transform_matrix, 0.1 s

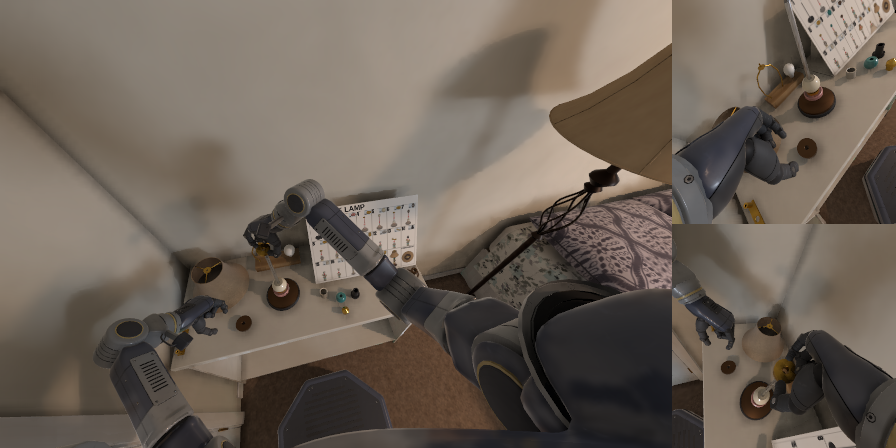R 480 102 304, -21 18 -96, 64 76 0, 20, tips 17 23 107, 17 70 108, 6 45 63, -10 42 57, -22 41 52. L 383 272 142, -8 -19 -98, -91 42 0, 26, tips 15 -18 124, 15 -76 126, 6 -44 74, -10 -40 66, -21 -39 60. Base. Camera 108 -16 832, 62 -15 -77, -23 -97 0
right matrix: -0.734 0.644 -0.214 0.480 0.619 0.765 0.177 0.102 0.278 -0.002 -0.961 0.304; gripper: 0.020; thumb: 0.017 0.023 0.107; index: 0.017 0.070 0.108; middle: 0.006 0.045 0.063; ring: -0.010 0.042 0.057; little: -0.022 0.041 0.052
left matrix: -0.414 -0.906 -0.084 0.383 -0.887 0.422 -0.188 0.272 0.206 -0.004 -0.979 0.142; gripper: 0.026; thumb: 0.015 -0.018 0.124; index: 0.015 -0.076 0.126; middle: 0.006 -0.044 0.074; ring: -0.010 -0.040 0.066; little: -0.021 -0.039 0.060
base: 0.000 0.000 0.000

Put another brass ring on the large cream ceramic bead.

right matrix: -0.735 0.644 -0.214 0.480 0.619 0.765 0.178 0.102 0.278 -0.002 -0.961 0.297; gripper: 0.005; thumb: 0.017 0.026 0.105; index: 0.017 0.065 0.106; middle: 0.006 0.045 0.064; ring: -0.010 0.041 0.058; little: -0.021 0.040 0.052
left matrix: -0.414 -0.906 -0.083 0.383 -0.887 0.422 -0.188 0.272 0.206 -0.004 -0.979 0.142; middle: 0.006 -0.044 0.073; ring: -0.010 -0.040 0.065
